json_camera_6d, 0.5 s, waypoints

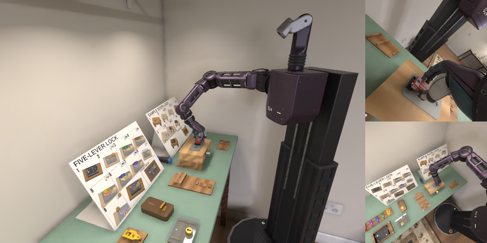R 94 102 1180, 1 93 37, 94 12 -33, 21, tips 14 22 104, 20 56 105, 5 56 105, -9 36 47, -18 35 43. Base. Camera 652, -2 -93 -37
{"arm": {"position": [0.094, 0.102, 1.180], "rotation": [0.351, -0.351, 0.868, 0.936, 0.120, -0.330], "gripper": 0.021, "thumb": [0.014, 0.022, 0.104], "index": [0.020, 0.056, 0.105], "middle": [0.005, 0.056, 0.105], "ring": [-0.009, 0.036, 0.047], "little": [-0.018, 0.035, 0.043]}, "base": [0.000, 0.000, 0.000]}

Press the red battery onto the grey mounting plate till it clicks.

{"arm": {"position": [0.090, 0.106, 1.181], "rotation": [0.348, -0.423, 0.837, 0.922, -0.006, -0.386], "gripper": 0.006, "thumb": [0.013, 0.035, 0.100], "index": [0.019, 0.050, 0.104], "middle": [0.005, 0.049, 0.102], "ring": [-0.009, 0.036, 0.046], "little": [-0.018, 0.035, 0.043]}, "base": [0.000, 0.000, 0.000]}
